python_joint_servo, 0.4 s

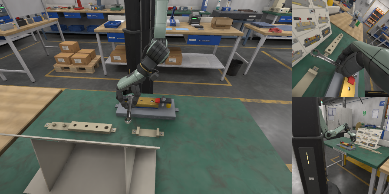R joints 48 15 97 -37 -100 79, 344 -470 949, 9 -8 -99, -71 -70 -1, 12, tips 20 38 149, 29 68 150, 9 70 150, -13 51 67. Torso joints 754. Base. Camera 742 -728 1367, -58 53 -62, 67 74 0
arm.servo_j([0.839, 0.257, 1.692, -0.640, -1.747, 1.381])
arm.gripper.move(0.012)
arm.move_thumb(0.020, 0.038, 0.149)
arm.move_index(0.029, 0.068, 0.150)
arm.move_middle(0.009, 0.070, 0.150)
arm.move_ring(-0.013, 0.051, 0.067)
torso.move(0.754)
base.move(0.000, 0.000, 0.000)

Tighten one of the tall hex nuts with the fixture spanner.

arm.servo_j([0.845, 0.275, 1.667, -0.652, -1.771, 1.417])
arm.gripper.move(0.000)
arm.move_thumb(0.027, 0.072, 0.136)
arm.move_index(0.027, 0.050, 0.142)
arm.move_middle(0.007, 0.055, 0.142)
arm.move_ring(-0.013, 0.051, 0.068)
